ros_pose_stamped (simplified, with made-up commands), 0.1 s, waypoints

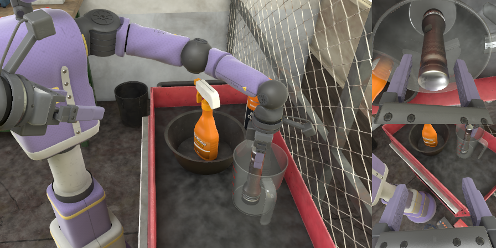R 355 -55 1424, -22 82 -53, 97 26 0, 68. L 419 341 1126, -1 -2 -100, 54 -84 1, 52. Camera 761 -198 1699, -60 52 -61, 66 76 0
right_pose: {position: {x: 0.3545, y: -0.0549, z: 1.4241}, orientation: {x: -0.532, y: -0.695, z: -0.294, w: 0.384}}
right_gripper: {position: 0.0680}
left_pose: {position: {x: 0.4192, y: 0.3409, z: 1.1265}, orientation: {x: 0.960, y: 0.281, z: -0.009, w: 0.006}}
left_gripper: {position: 0.0521}

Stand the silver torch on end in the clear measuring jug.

right_pose: {position: {x: 0.3547, y: -0.0548, z: 1.4240}, orientation: {x: -0.532, y: -0.695, z: -0.294, w: 0.384}}
left_pose: {position: {x: 0.4192, y: 0.3409, z: 1.1261}, orientation: {x: 0.960, y: 0.281, z: -0.008, w: 0.005}}
